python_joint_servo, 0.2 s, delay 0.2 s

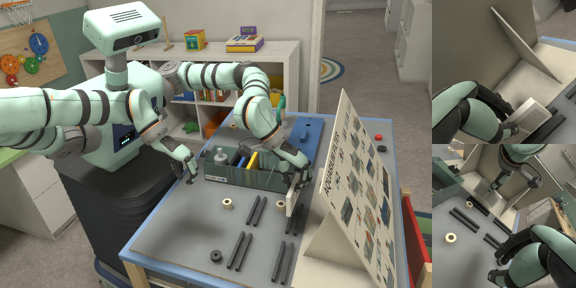R joints 153 74 -112 140 101 -79 121, 460 -134 919, 0 0 -100, 100 0 0, 17, tips 12 24 105, 20 54 105, 5 55 106. L joints 113 31 -74 71 91 -101 108, 685 -7 878, 0 0 -100, -98 -18 0, 5, tips 12 -29 104, 21 -46 106, 5 -47 105. Torso joints 96. Base. Camera 886 -554 1364, -52 68 -52, 83 55 -11
right.servo_j([2.666, 1.297, -1.952, 2.449, 1.759, -1.387, 2.113])
right.gripper.move(0.017)
right.move_thumb(0.012, 0.024, 0.105)
right.move_index(0.020, 0.054, 0.105)
right.move_middle(0.005, 0.055, 0.106)
left.servo_j([1.981, 0.538, -1.285, 1.247, 1.590, -1.765, 1.888])
left.gripper.move(0.005)
left.move_thumb(0.012, -0.029, 0.104)
left.move_index(0.021, -0.046, 0.106)
left.move_middle(0.005, -0.047, 0.105)
torso.move(0.096)
base.move(0.000, 0.000, 0.000)

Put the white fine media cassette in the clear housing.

right.servo_j([2.664, 1.296, -1.953, 2.448, 1.757, -1.386, 2.113])
right.move_thumb(0.013, 0.025, 0.105)
right.move_middle(0.005, 0.054, 0.106)
left.servo_j([2.051, 0.843, -1.262, 1.682, 1.796, -1.884, 2.086])
left.gripper.move(0.000)
left.move_thumb(0.014, -0.042, 0.100)
left.move_index(0.018, -0.040, 0.103)
left.move_middle(0.005, -0.041, 0.103)
